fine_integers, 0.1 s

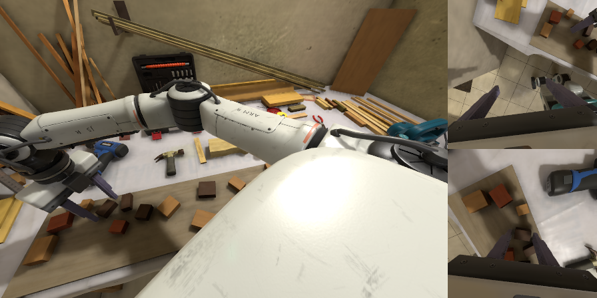R 507 44 40, -1 0 -100, 44 -90 0, 57. L 330 330 225, 0 0 -100, 0 -100 0, 128. Base. Camera 125 -59 463, 48 -51 -71, -73 -68 0
50686,4375,4043,30605,7081,-106,5687,33016,33002,22542,31389,-29,71,12800,0,0,0

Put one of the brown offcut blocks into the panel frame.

50685,4375,3743,30609,7088,-88,5687,33009,32999,22548,31390,-32,74,12800,-4,6,-2
